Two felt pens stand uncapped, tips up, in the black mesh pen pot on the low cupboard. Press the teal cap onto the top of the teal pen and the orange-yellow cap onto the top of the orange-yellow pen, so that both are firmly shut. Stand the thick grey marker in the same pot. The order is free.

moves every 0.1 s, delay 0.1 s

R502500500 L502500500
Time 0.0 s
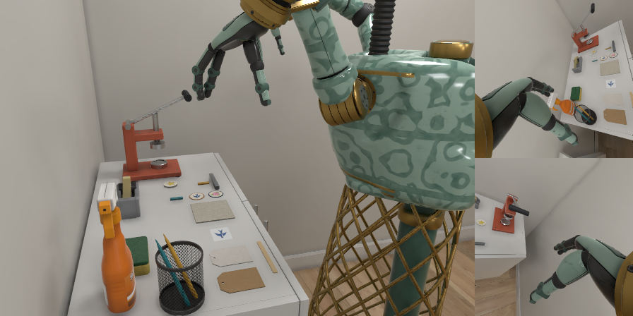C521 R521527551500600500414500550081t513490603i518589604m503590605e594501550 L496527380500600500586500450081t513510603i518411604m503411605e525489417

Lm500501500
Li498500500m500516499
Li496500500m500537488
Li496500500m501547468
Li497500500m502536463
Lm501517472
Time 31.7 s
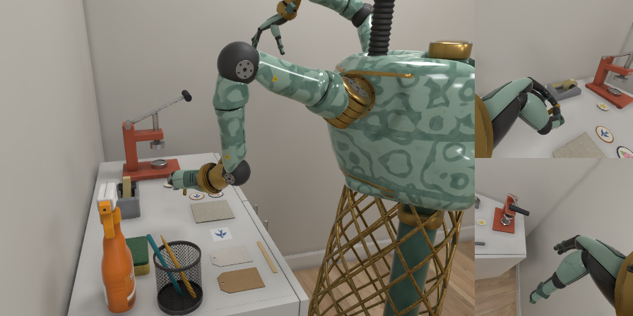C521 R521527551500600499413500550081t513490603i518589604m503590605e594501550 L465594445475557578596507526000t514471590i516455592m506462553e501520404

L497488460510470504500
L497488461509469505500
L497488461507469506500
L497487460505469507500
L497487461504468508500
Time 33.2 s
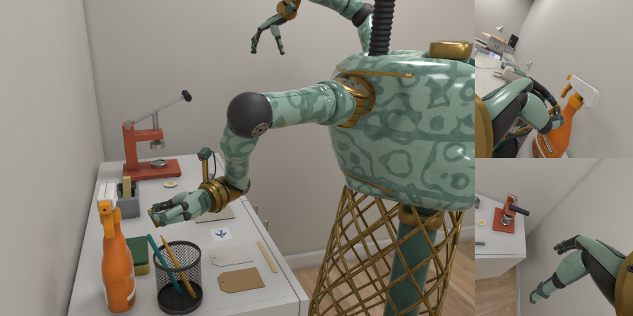C521 R521527551500600500414500550081t513490603i518589604m503590605e594502550 L459582390404515477479515597000t515471591i516456591m506462553e502537395

L502502499500498501500
L502500499
hold
hold
hold
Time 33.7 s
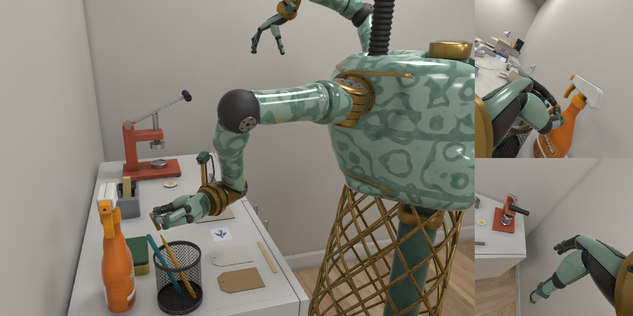C521 R521527551500600500413500550081t513490603i518589604m503590605e594501550 L459583390405513473475516596000t515471591i516455591m506462553e499538399

hold
L501499502
L501499503
hold
L502499501
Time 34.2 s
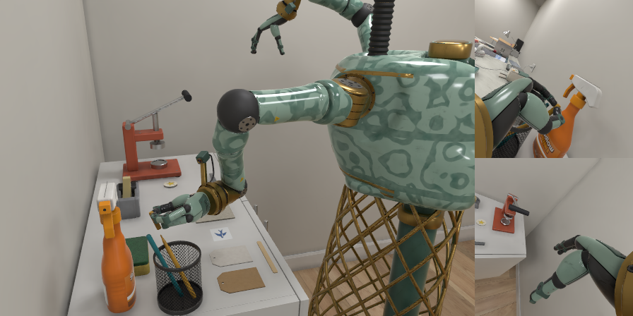C521 R521527551500600500414500550081t513490603i518589604m503590605e594501550 L459583391405513473475516596000t515471591i516455591m506462553e499538400

hold
Lt500495498i501504498
hold
L502501500498500501500e494501513
L502501499495500503500e490501522
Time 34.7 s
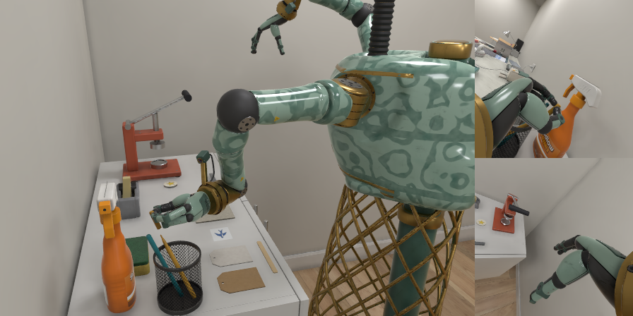C521 R521527551500600500413500550081t513490603i518589604m503590605e594501550 L459583391405513473475516595000t515471591i516455591m506462553e499538400

L503501499493500506500e489505526
L504501499492500507500e490509527
L503502499494500505500e493508520
L502502500
L502501500499500501500
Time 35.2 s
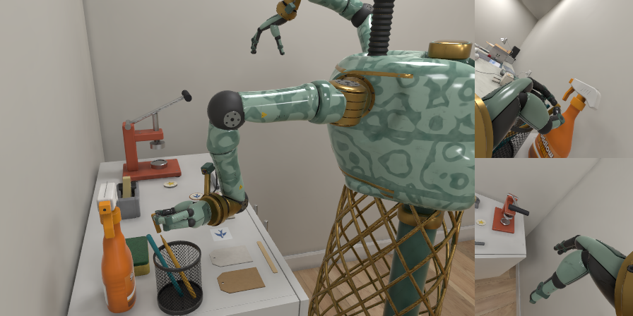C521 R521527551500600500414500550081t513490603i518589604m503590605e594501550 L460584391404501473474525593000t515471591i516455592m506462553e494541412

hold
hold
hold
L502499500502500499500
L502499500503500499500e499495505
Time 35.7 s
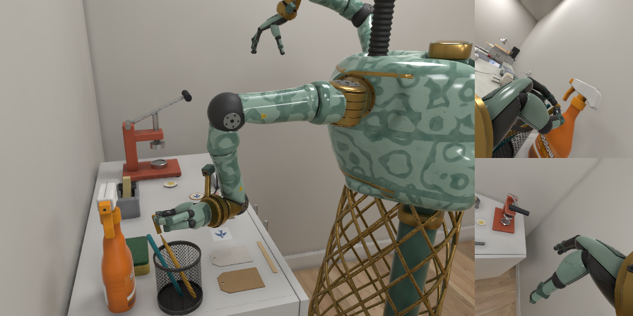C521 R521527551500600500414500550081t513490603i518589604m503590605e594502549 L460584391404501473474525593000t515471591i516455592m506462553e494541412

L502499500503500500500e498495509
L502499501502499500500
hold
L501500500501500500500
hold
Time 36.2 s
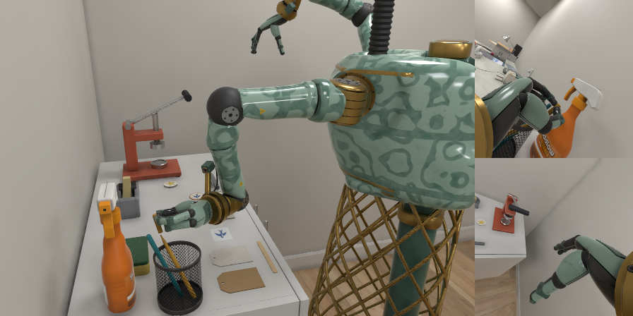C521 R521527551500600500413500550081t513490603i518589604m503590605e594501550 L461584391404503472473521594000t515471591i516455592m506462553e494539414

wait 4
L502499500
hold
hold
L502501500
Le499502507
L502501500
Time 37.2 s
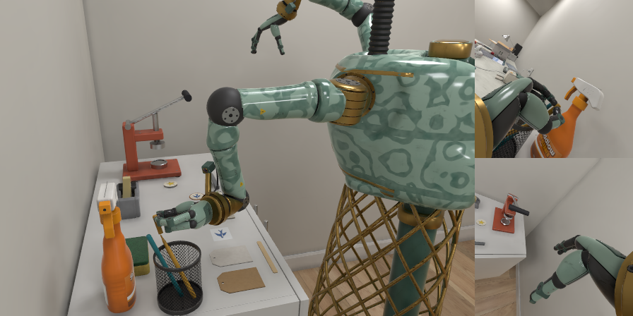C521 R521527551500600500414500550081t513490603i518589604m503590605e594501550 L461585390404503472473521594000t515471591i516455592m506462553e494539414

L502501500e498501511
L501501500e498502511
Le499502508
L501501500
L501501501e499502508
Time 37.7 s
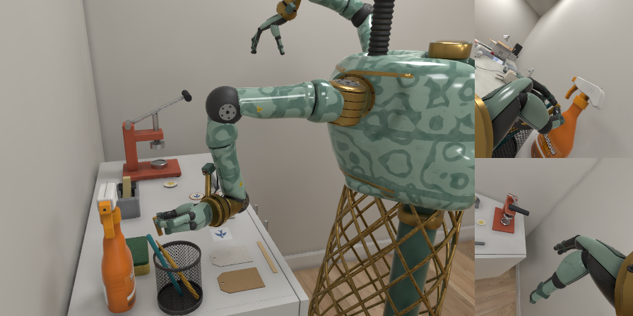C521 R521527551500600500414500550081t513490603i518589604m503590605e594502549 L461586390404503472473521594000t515471591i516455592m506462553e493540418

L501501500e498502510
L502501500e498503509
L503501500e499503507
L503501499e499503506
hold
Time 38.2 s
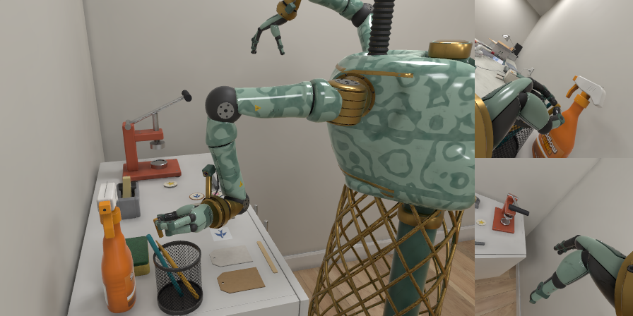C521 R521527551500600500414500550081t513490603i518589604m503590605e594501550 L461586390404503472474521594000t515471591i516455592m506462553e492540421

L501500500
hold
hold
L500498501499499500500
L499496501498496500500e499498509
L497494501498492500500e499497514
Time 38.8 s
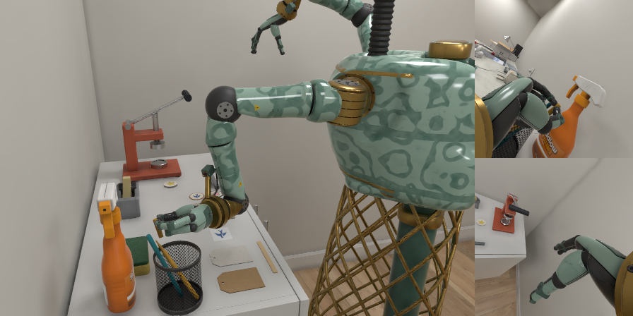C521 R521527551500600500413500550081t513490603i518589604m503590605e594501550 L461586390404503471472522593000t515471591i516455592m506462553e492540422

L496494500497489499500e500497517
L496497498496485498500e500502516
L497499497495483499500
L498500496496486499500
L500502496498491499500
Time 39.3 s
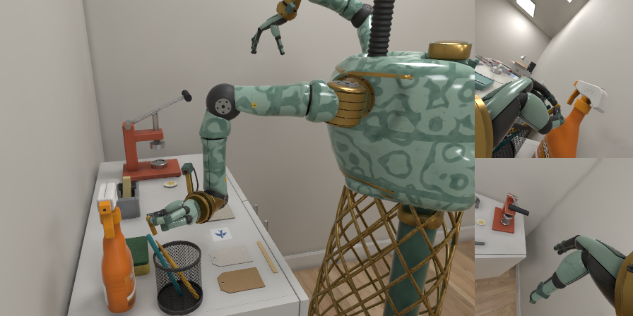C521 R521527551500600499414500550081t513490603i518589604m503590605e594502549 L458585389415501448450529582000t515471591i516455592m506462553e492541429

L502502497499496500500
L503502499
L502501500500500500500
hold
hold
L502500500
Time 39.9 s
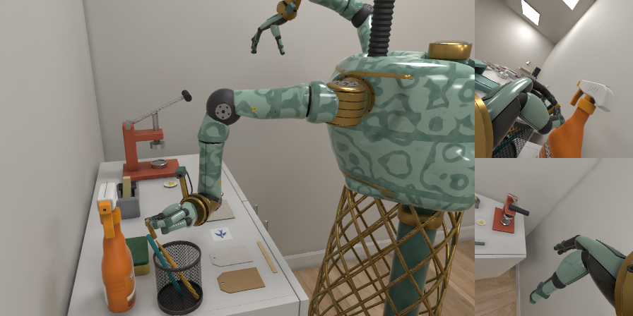C521 R521527551500600500414500550081t513490603i518589604m503590605e594502549 L458586388418501443446530578000t515471591i516455592m506462553e492543429

L502500500501500499500
L502501500
L502501500
hold
hold
L501500500500499500500
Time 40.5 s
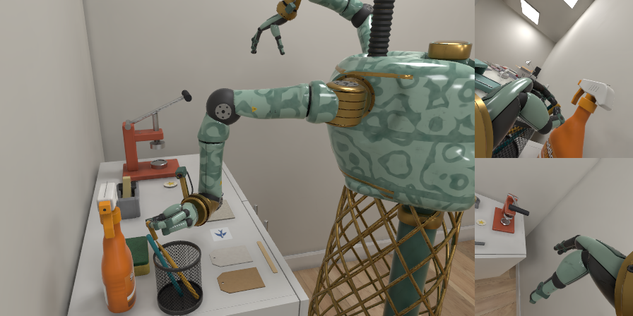C521 R521527551500600500413500550081t513490603i518589604m503590605e594502549 L459586388418503443446530579000t515471591i516455592m506462553e492543429

hold
L501501500501500500500
hold
L502501500
hold
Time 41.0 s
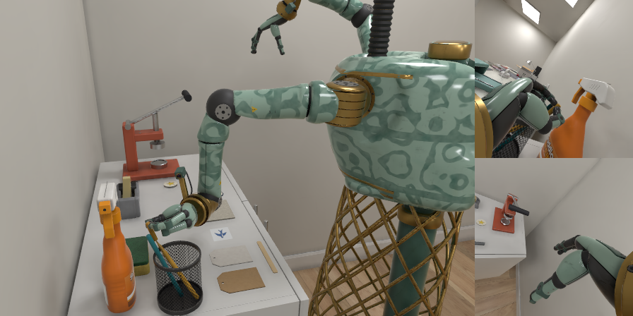C521 R521527551500600500413500550081t513490603i518589604m503590605e594502549 L459587388418503442446530578000t515471591i516455592m506462553e492543429

L502501500
L502501500
L502501500
L502501499
hold
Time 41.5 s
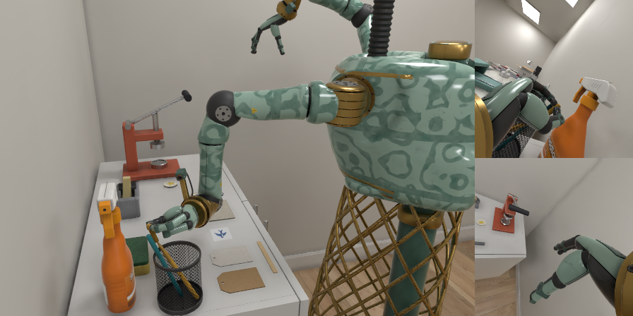C521 R521527551500600500413500550081t513490603i518589604m503590605e594502549 L459588388418503442446530578000t515471591i516455592m506462553e492544429

L502500500
hold
hold
L503498499
L506497498
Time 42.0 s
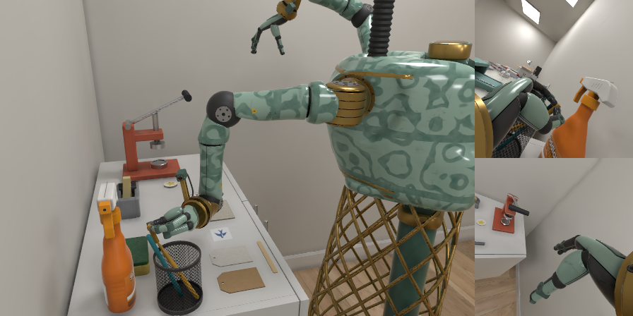C521 R521527551500600500413500550081t513490603i518589604m503590605e594502549 L459588388418503442446530578000t515471591i516455592m506462553e492544429

L509496497499500499500
L512495496e500496503
L514495496500500501500e500496506
L514495496501499503500e500497504
L514495495502499505500t500496499i501505496e499496500
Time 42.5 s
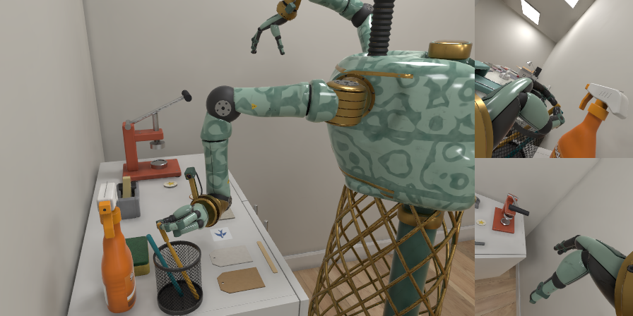C521 R521527551500600500414500550081t513490603i518589604m503590605e594502549 L465585386419503442445529578000t515471591i516455592m506462553e492541430

L514495495503500508500e500497499
L513496495503500510500e499499502
L512498495503500509500e500500506
L509499497503500507500e500500505
L507499499502499504500
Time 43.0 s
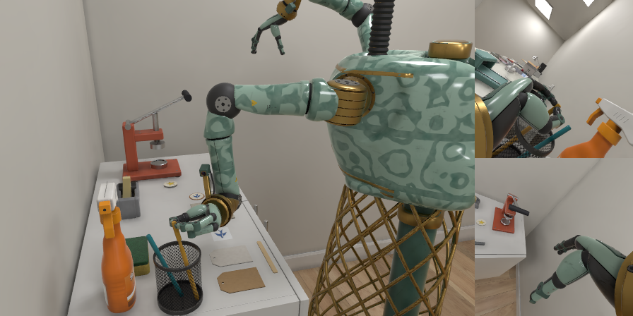C521 R521527551500600500413500550081t513490603i518589604m503590605e594501550 L471584383418494442442517580000t515471591i517455591m506462553e492540430

L504499499
hold
hold
hold
L501500500499500500500t501492496i501508494m500500501
L501500500498500499500t501487493i502512491
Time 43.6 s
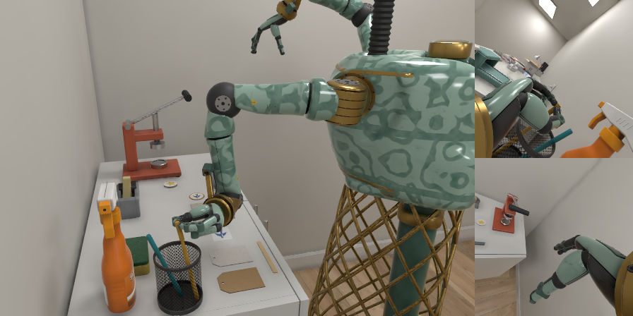C521 R521527551500600500413500550081t513490603i518589604m503590605e594501550 L472583383419493442441516579000t515471591i517455591m506462553e492540430

L502502500498500498500t502485492i503514490
L502504500498500498500
L503505500m500500499
L503506499
L503507499i503514489
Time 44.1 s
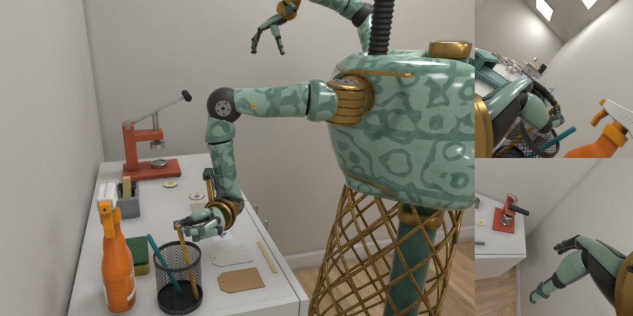C521 R521527551500600500413500550081t513490603i518589604m503590605e594501550 L473586383419493442442519579000t515470591i516455591m506462553e492543431

L503507499
L503507499
L502507500
L502507499
L501507498
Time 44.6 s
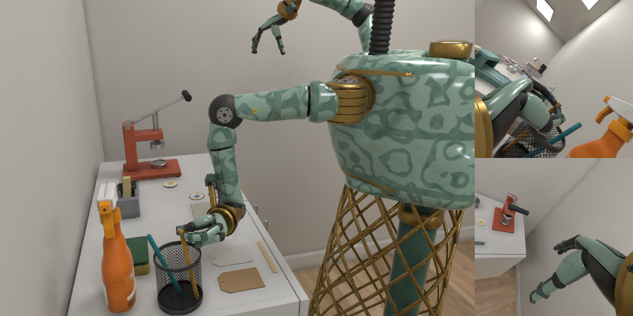C521 R521527551500600499414500550081t513490603i518589604m503590605e594501550 L473588383419493442442519579000t517470591i516455591m506462553e493546431

L500505498
L500502498
L500499498
L500497499t498486492i503515489
L500497500
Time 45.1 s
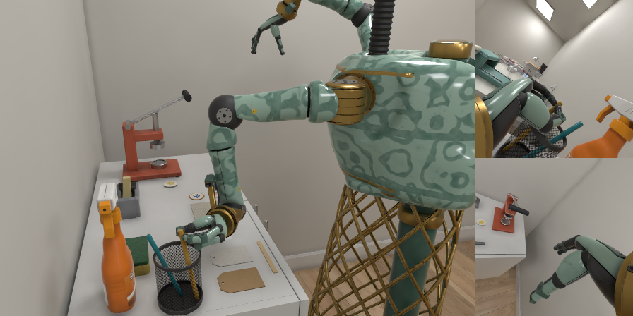C521 R521527551500600500413500550081t513490603i518589604m503590605e593501549 L473589383419494442442519579000t517470591i516455592m506462553e493546431

hold
hold
hold
hold
hold
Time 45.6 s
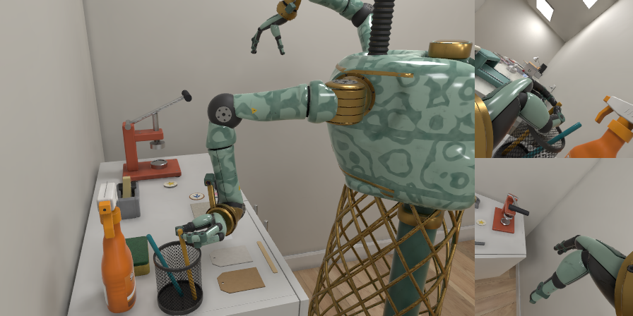C521 R521527551500600499413500550081t513490603i518589604m503590605e594501550 L473588383419493442442519579000t516470591i516455591m506462553e493546431

hold
hold
L501499500501500499500
L499499501501501497500
L496500503502503493500t500485490i503512491
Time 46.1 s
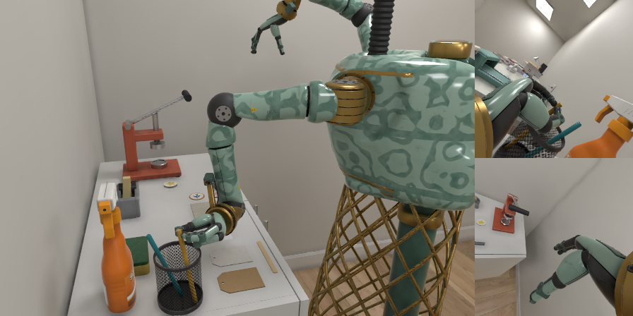C521 R521527551500600500414500550081t513490603i518589604m503590605e594501550 L473588383419495442442519579000t515470592i516457590m506462553e492545431

L494502505503504490500
L491504506501504487500
L489504506498503486500
L488505506496501486500
L489505506495500488500
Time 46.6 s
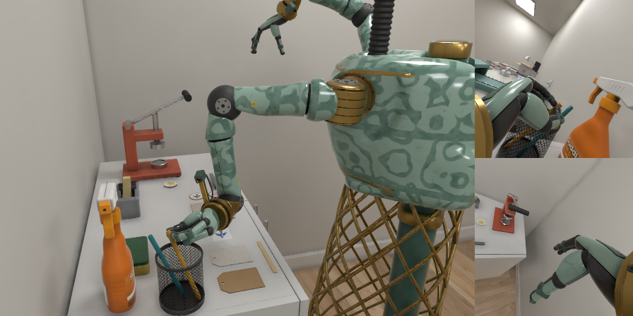C521 R521527551500600500413500550081t513490603i518589604m503590605e594501550 L466591386417515446453533582000t515470591i516457590m506462553e492542433

L492504504496500491500
L496502503497501494500
L499501501
L501500500500500499500
hold
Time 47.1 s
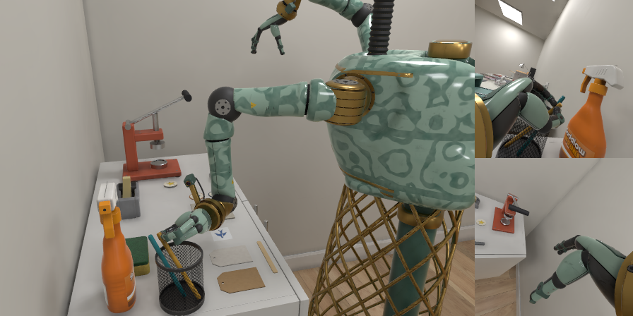C521 R521527551500600500413500550081t513490603i518589604m503590605e594501550 L464592387418521446457541581000t515470591i516457590m506462553e493543434

Li502512493
Lt500488493i502509495
Lt500496498i501503499
Lt501501500i500499500
Lt501503500i500498500
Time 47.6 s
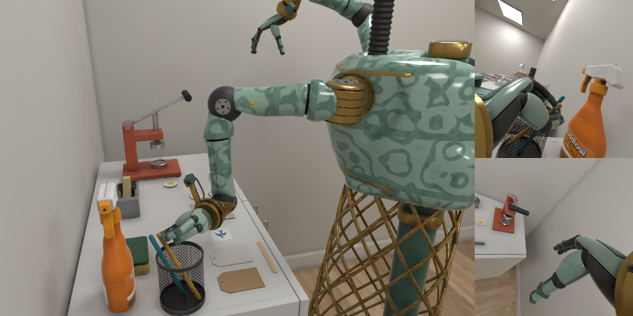C521 R521527551500600500414500550081t513490603i518589604m503590605e594501550 L464592387419521446457541581000t515470591i517456591m506462553e493542434

Lt500504500i499496499
Lt500505500i499496500
Lt500502499i499495500m500501503
Li499496501m500500505
L501499500t500499499m500500505
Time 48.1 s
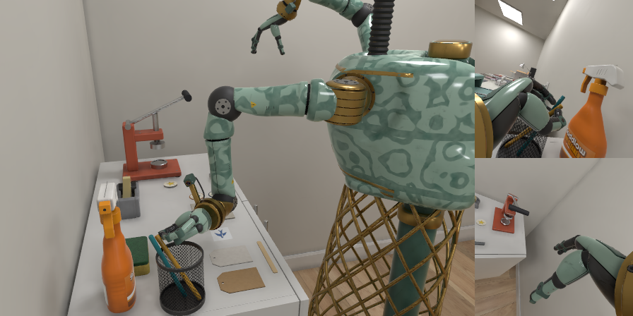C521 R521527551500600500413500550081t513490603i518589604m503590605e594501550 L464592387419521446457541581005t515475591i515451590m506463554e493542434

L500497500i500498501m500500505
L500493500m499500505
L499486501m499501504
L498480502
L497476502
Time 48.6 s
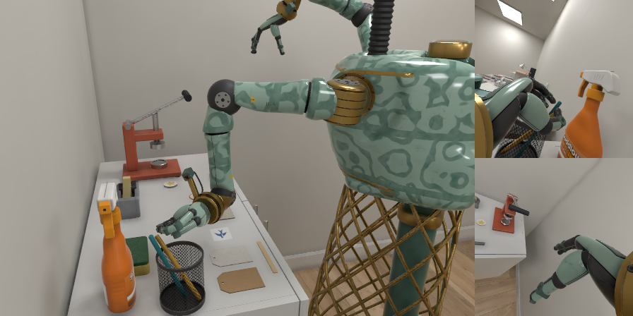C521 R521527551500600500414500550081t513490603i518589604m503590605e594501550 L463588388419522446457541581005t515474590i515448591m505463561e493539434

L498475501
L499479501
L500485501
L501492500
hold
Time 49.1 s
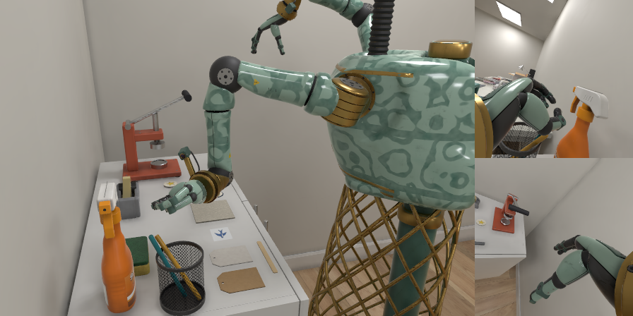C521 R521527551500600500414500550081t513490603i518589604m503590605e594501550 L462577389419522446457541581005t515474590i515448591m505464562e494528433

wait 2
Lt499500501i499499502
Lt500505507i498491509
Lt499518514i497478514
Lt501531512i498469510
Lt500530506i500474503
